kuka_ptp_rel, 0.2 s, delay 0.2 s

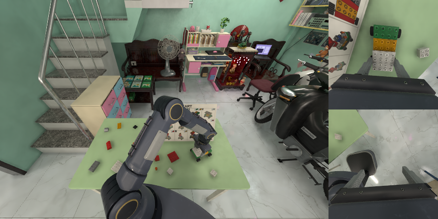R joints 10 -17 -26 115 -25 70 -24, 221 -441 1015, 0 1 -100, -10 -99 -1, 110. L joints -24 62 5 85 -32 47 8, 477 -36 790, 0 0 -100, -69 -72 0, 63. Torso joints 485. Base. Camera 48 32 1505, 67 30 -68, 40 -91 0

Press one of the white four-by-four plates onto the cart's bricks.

L: PTP_REL {A1 -0.04, A2 -0.12, A3 -0.02, A4 0.21, A5 -0.01, A6 -0.09, A7 0.08}
L: GRIP(51.6)
